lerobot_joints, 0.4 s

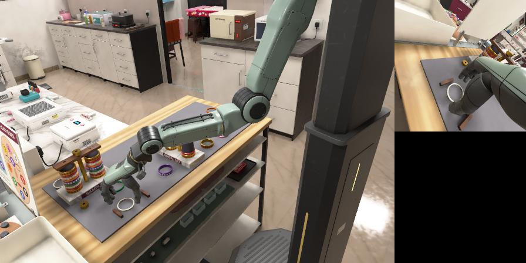R joints -72 16 72 -17 -55 29, 302 572 43, 1 1 -100, 66 75 1, 76, tips 19 9 148, 27 104 150, 5 104 150, -16 104 145. Torso joints 803. Base. Camera -454 750 723, 71 -48 -51, -59 -80 -7
{"j1.pos": -71.7, "j2.pos": 16.2, "j3.pos": 72.4, "j4.pos": -17.1, "j5.pos": -54.6, "j6.pos": 28.6, "grip.pos": 66, "thumb_x.pos": 19.4, "thumb_y.pos": 8.6, "thumb_z.pos": 148.4, "index_x.pos": 27.2, "index_y.pos": 103.9, "index_z.pos": 149.9, "middle_x.pos": 5.3, "middle_y.pos": 103.8, "middle_z.pos": 149.5, "ring_x.pos": -15.9, "ring_y.pos": 104.3, "ring_z.pos": 145.4, "t1.pos": 802.6, "forward.pos": 0.0, "left.pos": 0.0, "turn_left.pos": 0.0}

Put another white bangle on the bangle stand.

{"j1.pos": -71.3, "j2.pos": 17.0, "j3.pos": 67.7, "j4.pos": -17.1, "j5.pos": -50.9, "j6.pos": 29.4, "grip.pos": 41, "thumb_x.pos": 19.5, "thumb_y.pos": 24.5, "thumb_z.pos": 148.4, "index_x.pos": 27.1, "index_y.pos": 88.2, "index_z.pos": 149.9, "middle_x.pos": 5.4, "middle_y.pos": 88.4, "middle_z.pos": 149.6, "ring_x.pos": -15.9, "ring_y.pos": 88.8, "ring_z.pos": 145.4, "t1.pos": 802.5, "forward.pos": 0.0, "left.pos": 0.0, "turn_left.pos": 0.0}
